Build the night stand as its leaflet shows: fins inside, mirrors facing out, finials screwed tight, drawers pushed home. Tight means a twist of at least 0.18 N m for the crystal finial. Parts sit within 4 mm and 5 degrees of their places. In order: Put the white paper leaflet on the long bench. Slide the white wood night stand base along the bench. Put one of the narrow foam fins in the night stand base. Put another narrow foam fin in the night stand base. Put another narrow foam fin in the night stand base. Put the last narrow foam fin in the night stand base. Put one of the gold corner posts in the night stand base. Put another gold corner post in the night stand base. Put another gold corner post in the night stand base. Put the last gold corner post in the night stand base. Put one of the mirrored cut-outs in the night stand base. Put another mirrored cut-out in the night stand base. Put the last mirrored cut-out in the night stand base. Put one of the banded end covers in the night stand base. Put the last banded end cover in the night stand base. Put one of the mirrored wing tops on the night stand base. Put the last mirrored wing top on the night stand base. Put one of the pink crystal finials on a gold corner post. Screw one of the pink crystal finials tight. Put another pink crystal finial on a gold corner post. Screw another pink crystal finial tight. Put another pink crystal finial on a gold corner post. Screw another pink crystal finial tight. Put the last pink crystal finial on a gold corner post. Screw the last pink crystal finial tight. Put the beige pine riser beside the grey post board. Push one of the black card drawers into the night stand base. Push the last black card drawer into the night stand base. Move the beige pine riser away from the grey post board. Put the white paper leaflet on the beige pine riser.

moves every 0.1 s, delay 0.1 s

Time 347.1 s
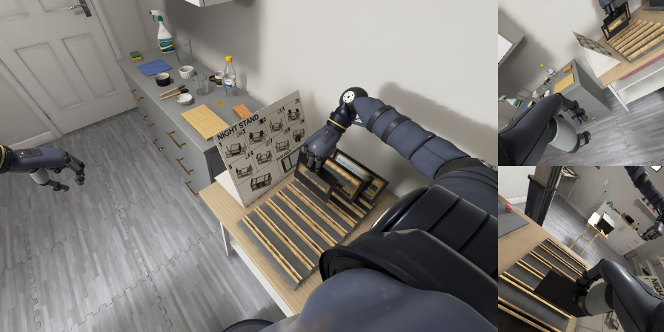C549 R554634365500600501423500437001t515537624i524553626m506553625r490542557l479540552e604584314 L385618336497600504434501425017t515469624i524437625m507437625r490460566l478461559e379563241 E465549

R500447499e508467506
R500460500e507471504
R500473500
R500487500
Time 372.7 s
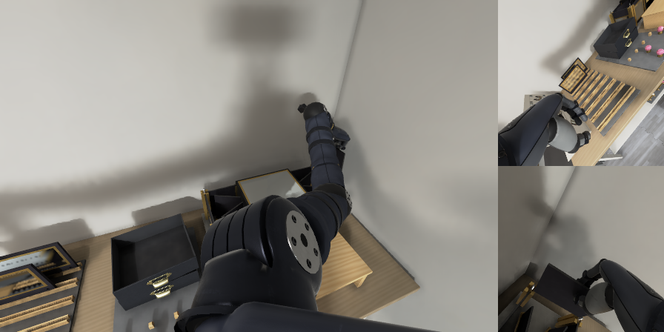C537 R580620431510599504592489537001t515538624i524553626m506553625r490543556l478541551e547597342 L344622220496600501508501400017t515469624i524437625m507437625r490460566l478461559e408567149 E419537

R501500499501500501500
R501501497502501502500
R502503496502502502500
R502504496503501502500
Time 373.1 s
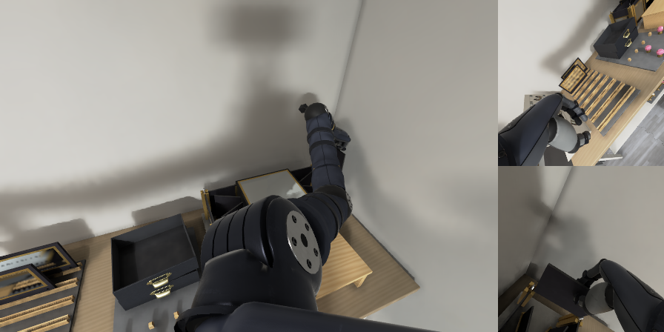C537 R580621431508600506593491535001t515538624i524553626m506553625r490543556l478541551e547599341 L344622220496600501508501400017t515469624i524437625m507437625r490460566l478461559e408567149 E419537

R501505496503500502500
R501506496503500501500
R501506497502500501500
R501507497502500501500
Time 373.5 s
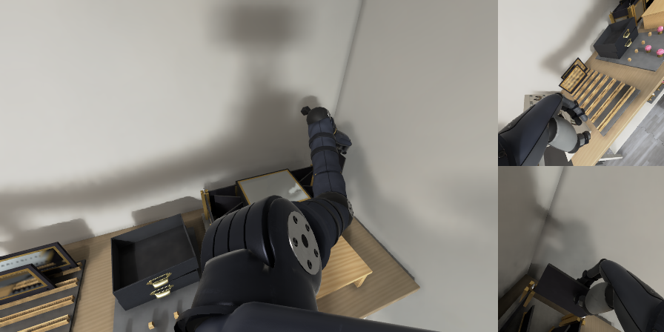C537 R580623430506599510593491535001t515538624i524553626m506553625r490543556l478541551e548601339 L344622220496600501508501400017t515469624i524437625m507437625r490460566l478461559e408567149 E419537

R501505497
R501505498
hold
hold
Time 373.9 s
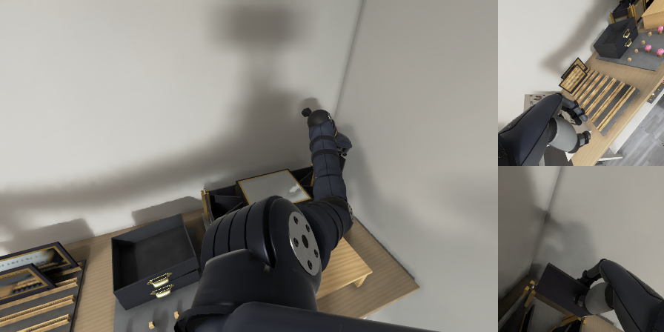C537 R581624429506599512593491535000t515538624i524553626m506553625r490543556l478541551e548603338 L344622220496600501508501400017t515469624i524437625m507437625r490460566l478461559e408567149 E419537

R501498500
R501491500500500500500
R500485501
R499482501499500499500
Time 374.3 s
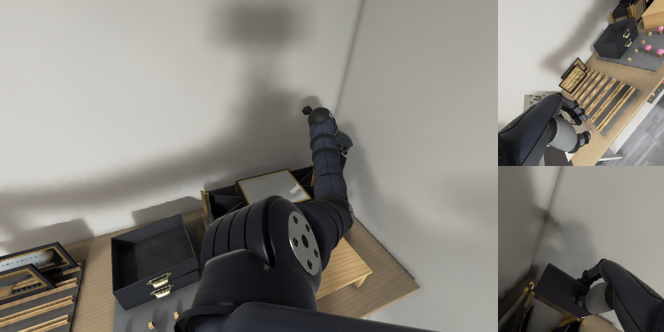C537 R581620429505599512593491535001t515538624i524553626m506553625r490543556l478541551e548602338 L344622220496600501508501400017t515469624i524437625m507437625r490460566l478461559e408567149 E419537

R498483502496500499500
R498487505493500498500
R498489507492500498500
R498490507493500498500
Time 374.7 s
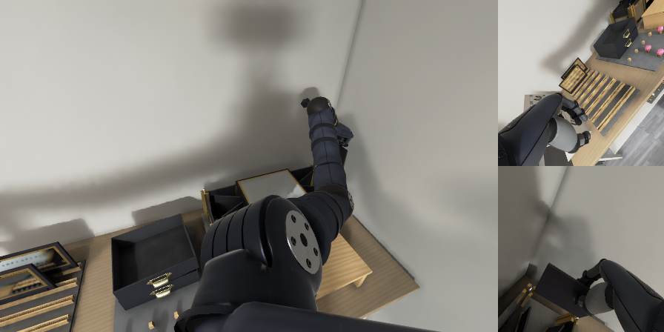C537 R580614431508600504593492536001t515538624i524553626m506553625r490543556l478541551e548595344 L344622220496600501508501400017t515469624i524437625m507437625r490460566l478461559e408567149 E419537

R498494505494500498500
R498498504495500498500
R499504502
R500508501
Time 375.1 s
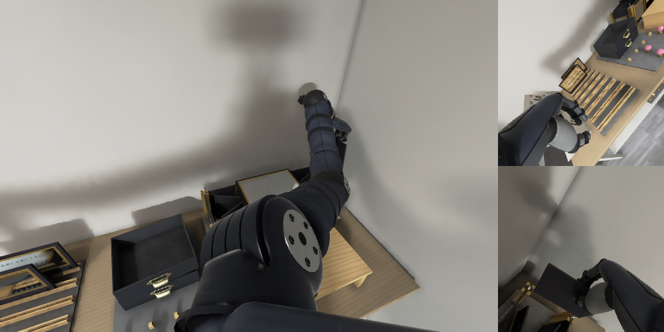C537 R579613432510599497593492536001t515538624i524553626m506553625r490543556l478541551e546591347 L344622220496600501508501400017t515469624i524437625m507437625r490460566l478461559e408567149 E419537

R501507499
hold
R500500500
Re503497500
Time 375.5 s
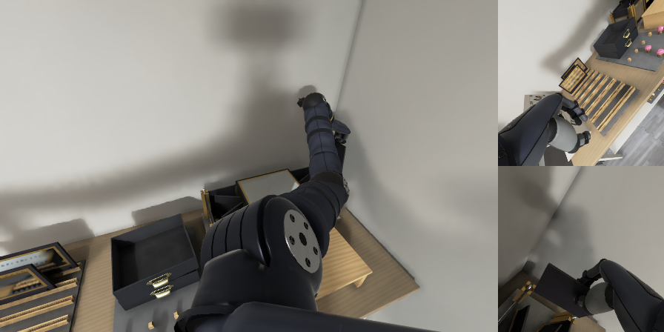C537 R579615432510599497593492536001t515538624i524553626m506553625r490543556l478541551e546592347 L344622220496600501508501400017t515469624i524437625m507437625r490460566l478461559e408567149 E419537

hold
hold
R502503500499500500500
R505506501498500501500
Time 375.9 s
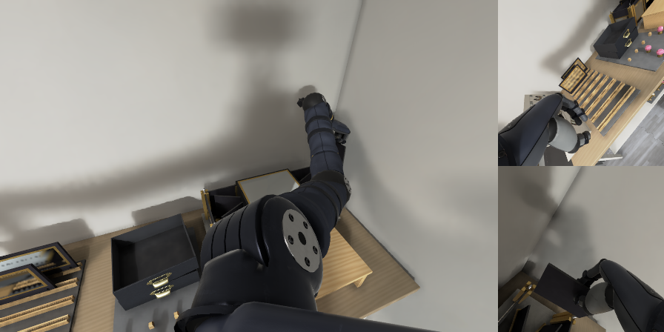C537 R580616432510599496593492536001t515538624i524553626m506553625r490543556l478541551e546591347 L344622220496600501508501400017t515469624i524437625m507437625r490460566l478461559e408567149 E419537

R505508502498500501500
R505508502
R503508501499501500500
R501507501
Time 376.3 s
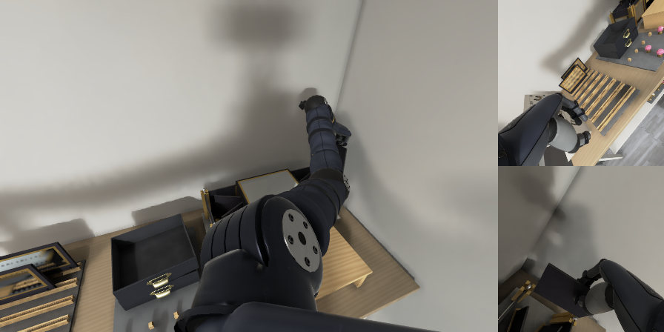C537 R581619433509599494593494536001t515538624i524553626m506553625r490543556l478541551e546590348 L344622220496600501508501400017t515469624i524437625m507437625r490460566l478461559e408567149 E419537

R500507501
R500506500
R500504500
hold
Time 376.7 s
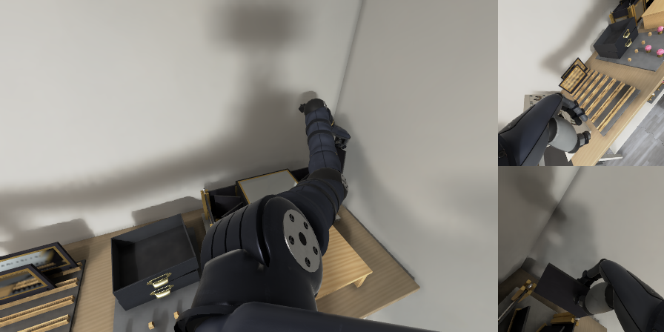C537 R582622433509599493593494536001t515538624i524553626m506553625r490543556l478541551e545590348 L344622220496600501508501400017t515469624i524437625m507437625r490460566l478461559e408567149 E419537

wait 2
R499500501
R499501503
R499501502502499501500
R500502499504499501500
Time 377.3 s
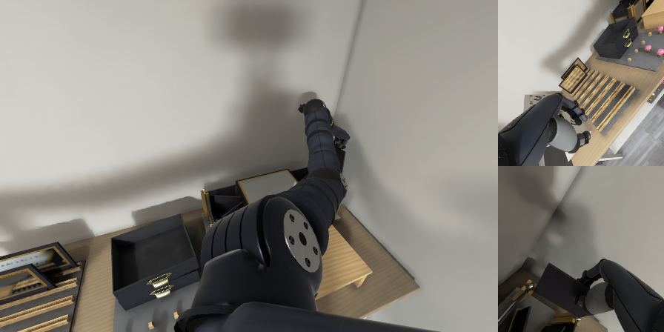C537 R581622434509599494593494536001t515538624i524553626m506553625r490543556l478541551e545590348 L344622220496600501508501400017t515469624i524437625m507437625r490460566l478461559e408567149 E419537

R502503495506500502500
R502503494506500502500
R502502496t501508497
R501501498501500501500
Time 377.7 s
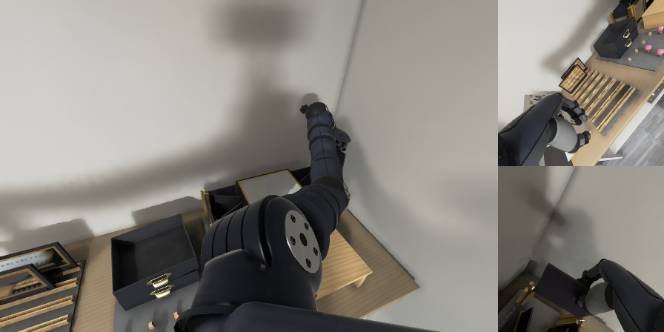C537 R581623433507600502593493536001t515538624i524553626m506553625r490543556l478541551e547595344 L344622220496600501508501400017t515469624i524437625m507437625r490460566l478461559e408567149 E419537

hold
hold
R501502498503500500500
R501504495505500501500
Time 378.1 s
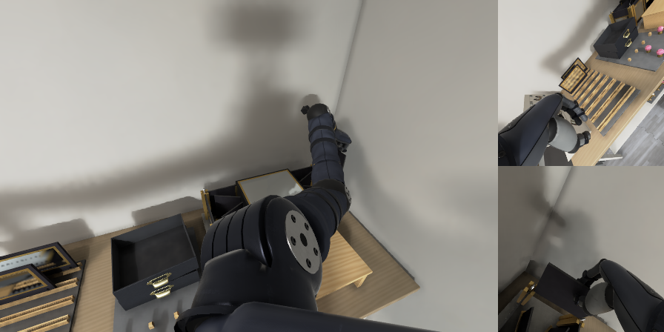C537 R582624432506600502593494536001t515537624i524553626m506553625r490543556l478541551e547596343 L344622220496600501508501400017t515469624i524437625m507437625r490460566l478461559e408567149 E419537

R502506494505500502500
R502507495504500501500
R501508496503500501500
R501508497503500501500
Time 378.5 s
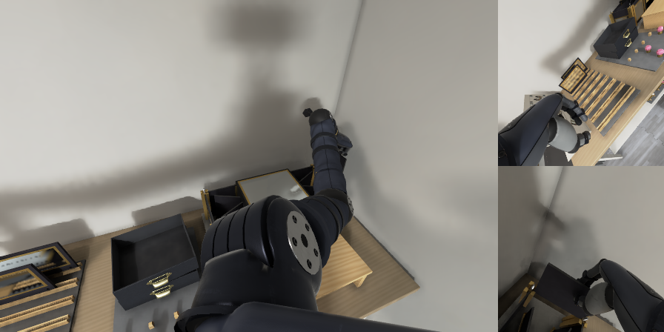C537 R582627431504599509593493535001t515538624i524553626m506553625r490543556l478541551e548601339 L344622220496600501508501400017t515469624i524437625m507437625r490460566l478461559e408567149 E419537

R501505498
hold
hold
hold
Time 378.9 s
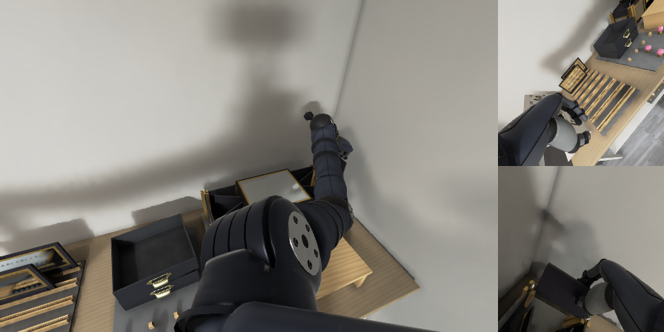C537 R582628430504599511593493535001t515537624i524553626m506553625r490543556l478541551e548602338 L344622220496600501508501400017t515469624i524437625m507437625r490460566l478461559e408567149 E419537

R500505499
R500511499
R501516499
R500519500501500500500
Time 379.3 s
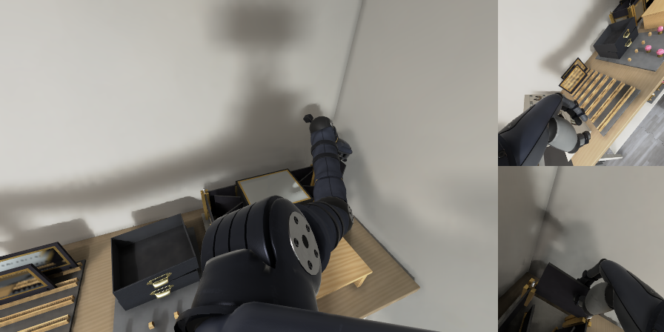C537 R583632430504599511593493535001t515538624i524553626m506553625r490543556l478541551e548604337 L344622220496600501508501400017t515469624i524437625m507437625r490460566l478461559e408567149 E419537

R500525499
R500530500
R500532500
R500532500
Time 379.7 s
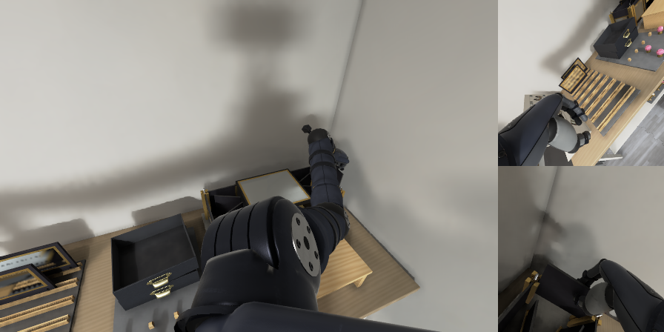C537 R583643430504599512593492535001t515538624i524553626m506553625r490543556l478541551e546606336 L344622220496600501508501400017t515469624i524437625m507437625r490460566l478461559e408567149 E419537

R500530499
R500527499
R500520500
R500514500
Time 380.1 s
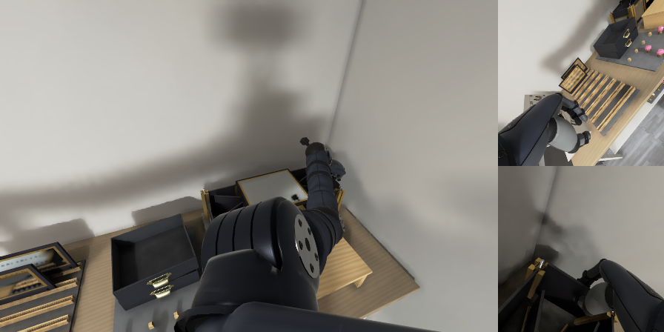C537 R583656430504599512593492535001t515538624i524553626m506553625r490543556l478541551e543609335 L344622220496600501508501400017t515469624i524437625m507437625r490460566l478461559e408567149 E419537

R500510500
R500509500
hold
R500501500
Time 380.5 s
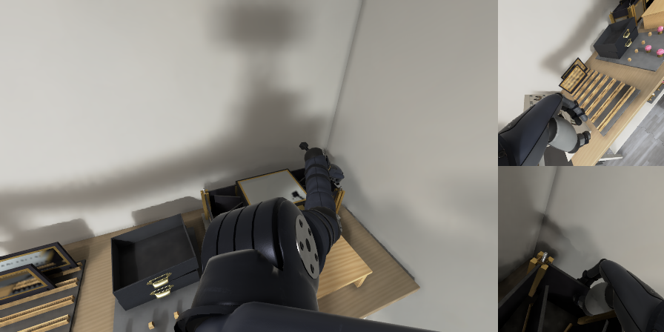C537 R583659430504599512593492535001t515537624i524553626m506553625r490543556l478541551e542610336 L344622220496600501508501400017t515469624i524437625m507437625r490460566l478461559e408567149 E419537

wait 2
Rt500504499i500498499m500498499
Rt500499500i500499500m500499500
Rt500498500i500502500m500502500
Rt500497500i500503500m500503500
